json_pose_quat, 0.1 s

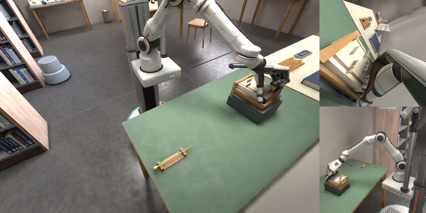R 670 438 956, 49 15 -86, -12 99 10, 103, tips 21 -16 175, 22 149 176, 8 67 113, -14 58 93, -31 56 84. Base. Camera 1009 -312 1492, -67 25 -70, 40 91 -6
{"arm": {"position": [0.670, 0.438, 0.956], "rotation": [0.259, -0.048, 0.963, 0.063], "gripper": 0.103, "thumb": [0.021, -0.016, 0.175], "index": [0.022, 0.149, 0.176], "middle": [0.008, 0.067, 0.113], "ring": [-0.014, 0.058, 0.093], "little": [-0.031, 0.056, 0.084]}, "base": [0.000, 0.000, 0.000]}

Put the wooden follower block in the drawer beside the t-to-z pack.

{"arm": {"position": [0.665, 0.437, 0.937], "rotation": [0.248, -0.053, 0.966, 0.057], "gripper": 0.104, "index": [0.022, 0.148, 0.176], "middle": [0.008, 0.068, 0.112], "ring": [-0.015, 0.058, 0.098], "little": [-0.030, 0.056, 0.084]}}
